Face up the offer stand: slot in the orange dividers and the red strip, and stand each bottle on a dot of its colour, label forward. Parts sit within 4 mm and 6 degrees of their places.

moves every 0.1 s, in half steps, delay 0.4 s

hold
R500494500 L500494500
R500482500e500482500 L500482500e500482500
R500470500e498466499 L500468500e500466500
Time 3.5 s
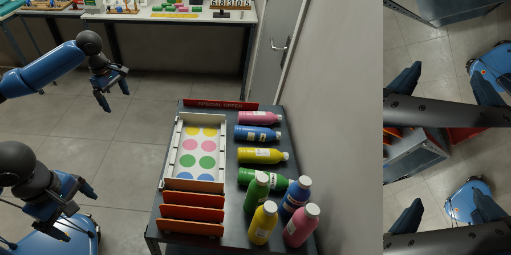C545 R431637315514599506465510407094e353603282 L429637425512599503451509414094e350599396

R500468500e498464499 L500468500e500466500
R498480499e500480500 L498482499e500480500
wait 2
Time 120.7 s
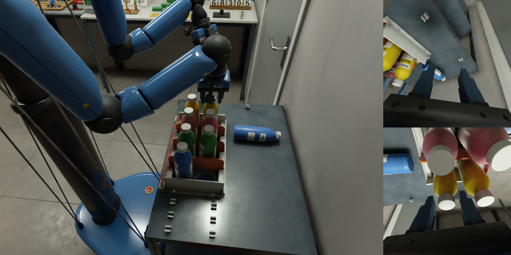C545 R515625412501594534400500503046e446593359 L520619463531587461578500562046e435597455

hold
R500500500500500500465
hold
hold
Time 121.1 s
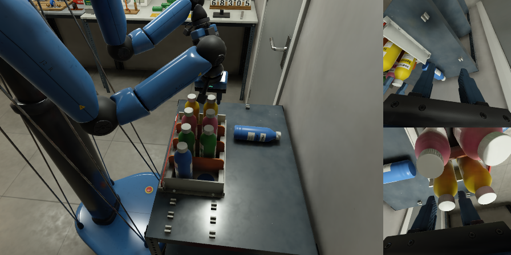C545 R515625412505594534401500516035e443593358 L520619463531587461578500562046e435597455

hold
hold
hold
hold
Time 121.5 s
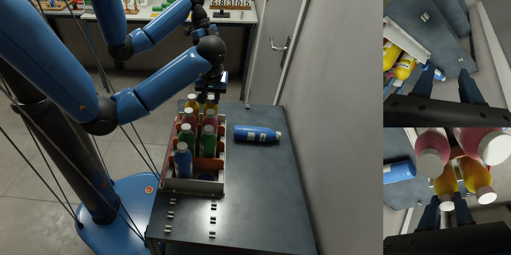C545 R515625412505594534401500516028e444593358 L520619463531587461578500562046e435597455

hold
R500500500
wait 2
R500498498498488500500
R500494498498476500500
R502494498498468500500
R502494500498464500500
R500496500498464500500
R498496498498466498500
R498496498500472498500
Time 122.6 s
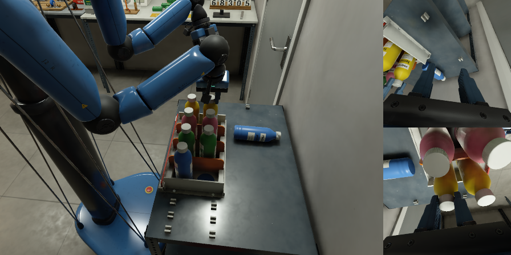C545 R515625411500594533400500501028e446593359 L520619463531587461578500562046e435597455

R498498498500478500500
R500496498498474500500
R500496498498468498500
R500498498498464498500
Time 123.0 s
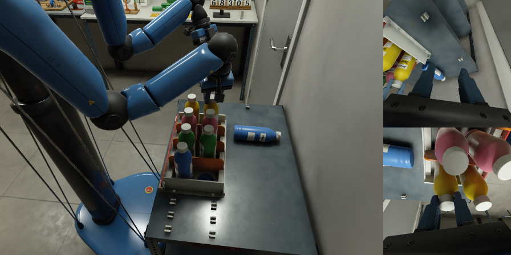C545 R515625411492595531403500476028e450591360 L520619464531587461578500562046e435597455

R500500498498464498500
R500502498498470500500
R498504498500478500518
hold
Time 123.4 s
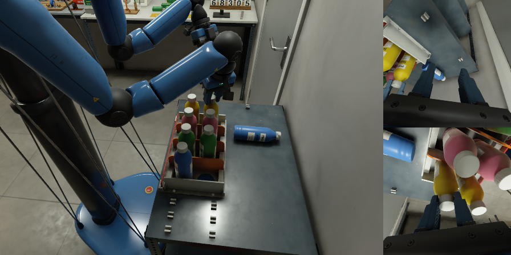C545 R515625411486595527411500454028e454589362 L520619463531587461578500562046e435597455

hold
R500500500500500500500
hold
hold
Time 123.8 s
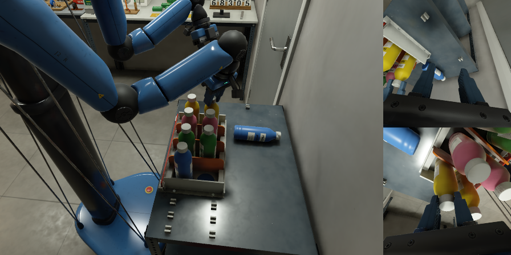C545 R515625410482595524420500440038e456588363 L520619464531587461578500562046e435597455

hold
hold
R498500500
hold
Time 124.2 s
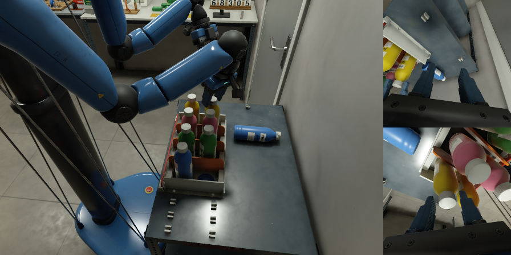C545 R515625410482595524420500440046e456588363 L520619463531587461578500562046e435597455

hold
hold
hold
R504500496500506500500
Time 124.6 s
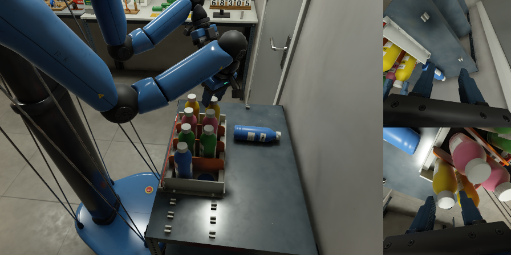C545 R515625411482595524420500440046e456588363 L520619463531587461578500562046e435597455

R505500493500512500489
R505500493500514500500
R504500496500510500500
R502500498500506500500
hold
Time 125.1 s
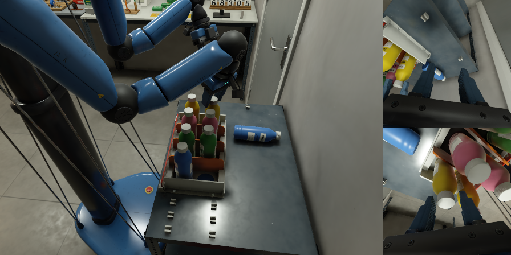C545 R516625410483595524418500442046e455589363 L520619464531587461578500562046e435597455

hold
hold
R500498500500500500465
hold
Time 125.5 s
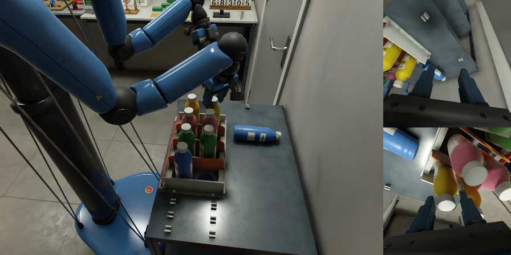C545 R516626409484595525415500447046e455589362 L520619463531587461578500562046e435597455

hold
hold
hold
hold
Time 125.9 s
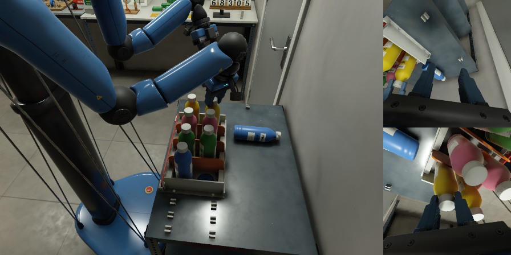C545 R516626409484595525415500448028e455589362 L520619464531587461578500562046e435597455

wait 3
R498494502500504498500
R497490506500508498500
R495494509500510500500
R495500507500510502500
R496500504500508500500
R496504504500506500518
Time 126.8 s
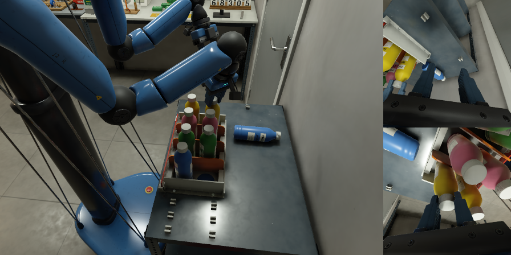C545 R516625410486596526413500450028e454589362 L520619463531587461578500562046e435597455

R496504504500504500500
R498500502
hold
hold
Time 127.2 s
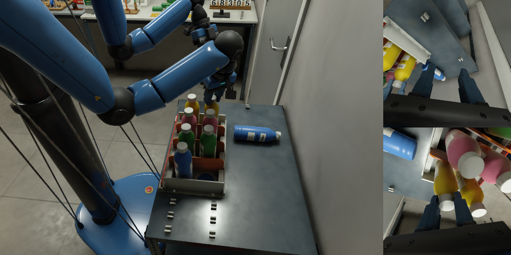C545 R515625411487596526410500456028e453590362 L520619463531587461578500562046e435597455

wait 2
R499478492502512500500 L517508476502490500500
R498460480502524500500 L532516450502482502500
R493464459502530502500 L542522431504478504500
R490476437504534502500 L547526422505474505500
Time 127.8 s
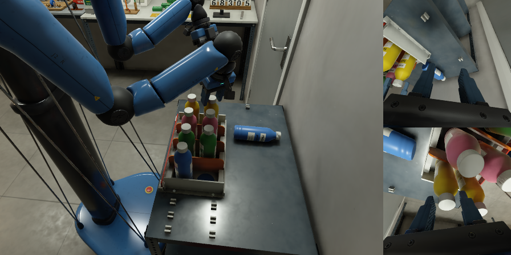C545 R515626412487596527410500456046e453590362 L520619463531587461578500562046e435597455

R489488421504536502500 L551528419503472506500
R490498415504536502500 L551528419502472504500
R489502411504536502500 L551526421504472504500
R487500411502534500500 L549526422505474505500
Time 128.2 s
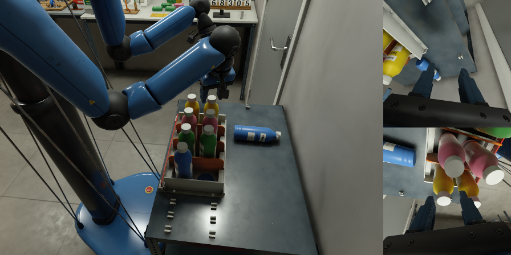C545 R514618403493595531403501477046e449592358 L529624450534589469567500574046e435597454

R487500411502534500500 L549526422502474504500
R487502411504536500500 L549528422500472504500
R487502411504536500500 L551528419501472506500
R487500411502536500500 L549526420503474506500
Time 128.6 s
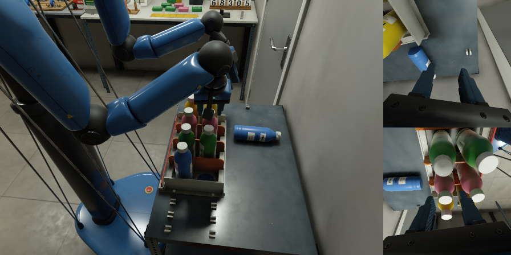C545 R512618384502594535400500504046e439595350 L540630432536591479550500586046e442597453

R489500409502536500500 L549526422503474506500
R489500409502536500500 L545524424501474506500
R489500409502536498500 L537518439500478504500
R487502409502536498500 L525512459500486502500
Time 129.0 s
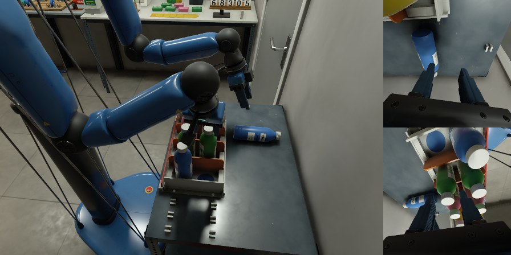C545 R509618364512593536405500531046e429597346 L551636415536593488531500595046e455594446

R487500409502536498500 L512506480
R487500409502536498500 L502502496498498500500
R489500411502536498500
R490500413502534498500 L500498502500500500500
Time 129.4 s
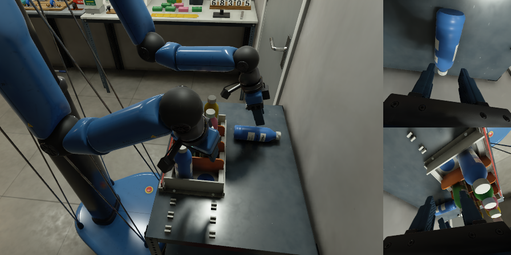C545 R506618343523592533417500556046e423597346 L560641401534594495516500599046e467589438

R492500428500526498500 L500498500
R496502448500520500500
R499500472
hold
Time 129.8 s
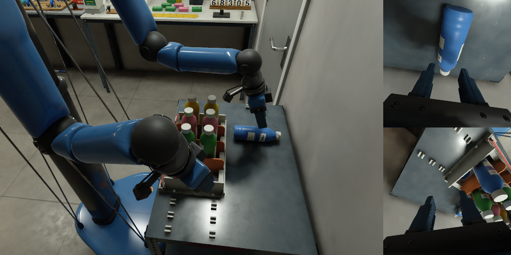C545 R504618324533590528436500576046e422597346 L560641401534594495515500599046e468589438

hold
hold
hold
L524518497
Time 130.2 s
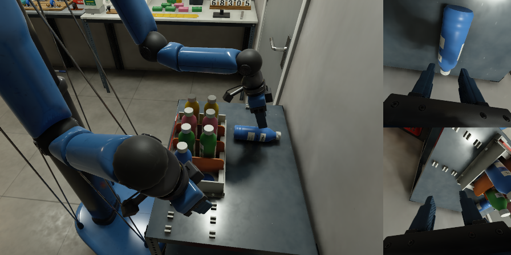C545 R503618316535590525443500582046e423597345 L560641401534594495515500599046e468589438

L549536492
L565544490
L565548490
L552544494
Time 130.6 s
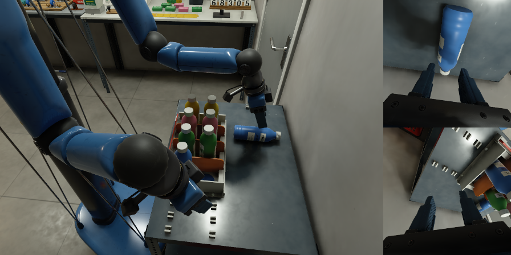C545 R503618317535590525442500582046e423597345 L562642401534594495515500599046e469588437

L534538496500498500497
L520534498
L510530499
R498500500 L504520500500500498497
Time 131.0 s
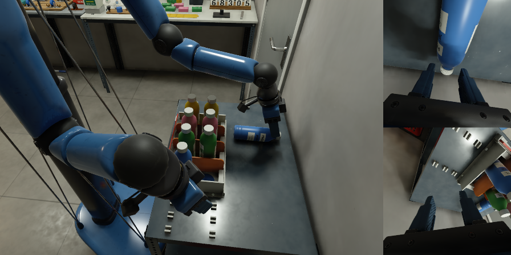C545 R503618317535590525442500582046e423597345 L575653399533594495515500599046e483579432

L502506500
L500500500500500500497
hold
L500500500500500500497
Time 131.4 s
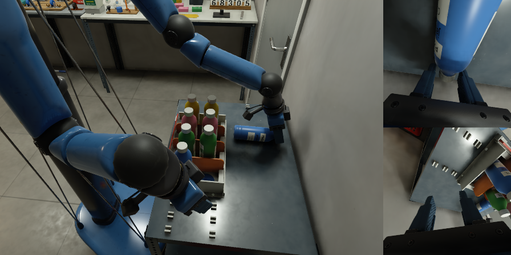C545 R503618317535590525442500582046e423597345 L578659398534594495514500599040e490573430

hold
L500498500500500500497
hold
L500500500500500500497
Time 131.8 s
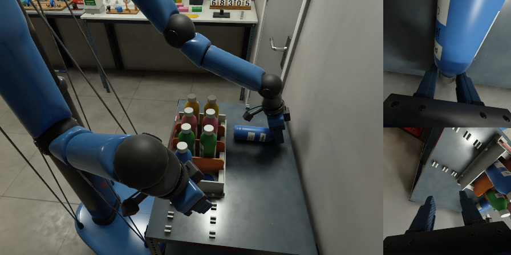C545 R503618317535590525442500582046e423597345 L578659398534594495514500599034e490573430

hold
L498500500500500500497
hold
hold
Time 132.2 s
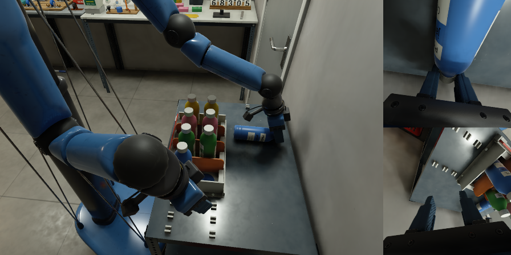C545 R503618317535590525442500582046e423597345 L578659398534594495514500599029e490573430

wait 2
L492470501501500506500
L484440502501500512500
L476424505502500518500
L468420506503500524500
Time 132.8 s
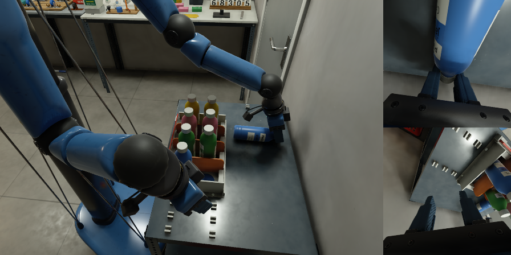C545 R503618317535590525442500582046e423597345 L578659398534594495514500599029e490573430

L459422507503500528500
L448428506504502530500
L439438509506502532500
L435446510506500534500
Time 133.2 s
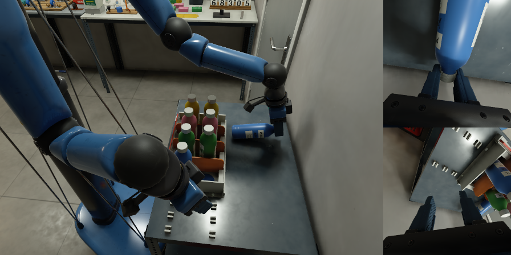C545 R503618317535590525442500582046e423597345 L574647399524597496514500599028e487576431

L444460507503500528500
L458474505502500520500
L476484505501500512500
hold
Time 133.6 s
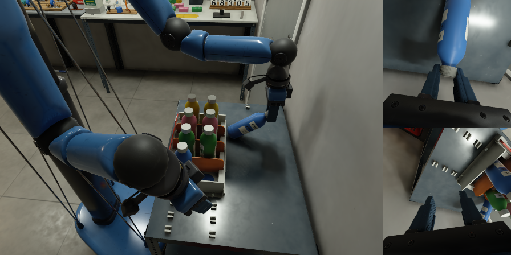C545 R503618317535590525442500582046e423597345 L562633401502600500515500599028e487576432

hold
hold
L498500500502500502490
L498500500502500502490
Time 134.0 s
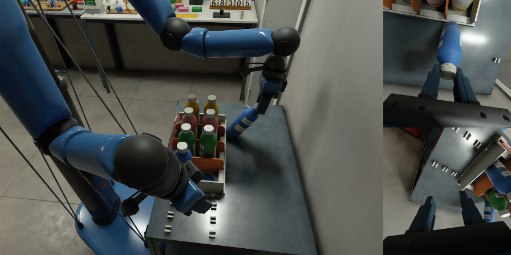C545 R503618317535590525442500582046e423597345 L555628402490599501515501599028e487576432

L498498500500500500490
L496496500500502498500
L490486501499508492500
L480472502496516484500
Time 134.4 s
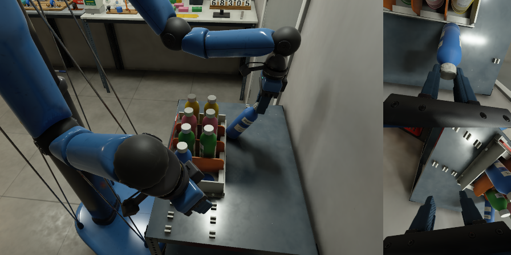C545 R503618317535590525442500582046e423597345 L555628402489599501514500599028e488575431

L472458501495522478500
L468452504493526475500
L468452504491528475500
L468452502491528477500
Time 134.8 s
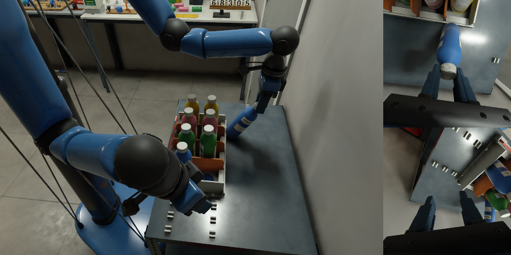C545 R503618317535590525442500582046e423597345 L554626402494600501519500598028e483580433

L470452502489526477500
L470454502487526477500
L470454498487528477500
L469458492487530479500
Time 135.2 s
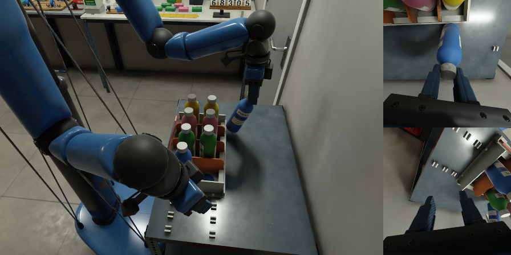C545 R503618317535590525442500582046e423597345 L547616403513599494538500593028e470588437

L470470471490532487500
L472482451493536493500
L476492434498538496500
L477498428500538500500
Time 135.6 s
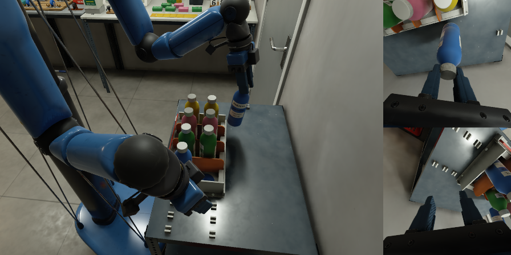C545 R503618317535590525442500582046e423597345 L540606402527594481557500582028e460592442

L477500426500538500500
L477500426498538500500
L477498428498538500500
L475498428500538500500
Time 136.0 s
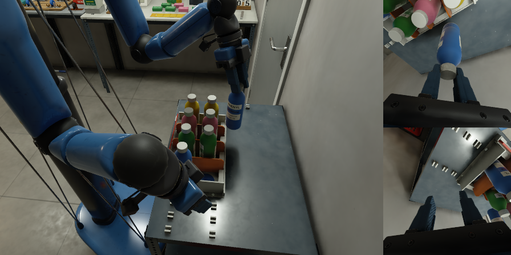C545 R503618317535590525442500582046e423597345 L534603391525592470577500564028e460592439

L475498428500538500500
L476498430500538500500
L466498438500538500500
L455498447500538500500
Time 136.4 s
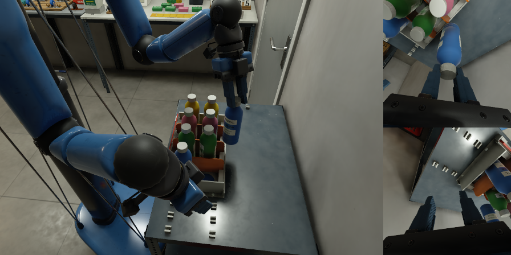C545 R503618317535590525442500582046e423597345 L530603377516592464591500542028e462590435

L443498460500538500500
L434498472500536500500
L441498481498530500500
L458496487498522500500
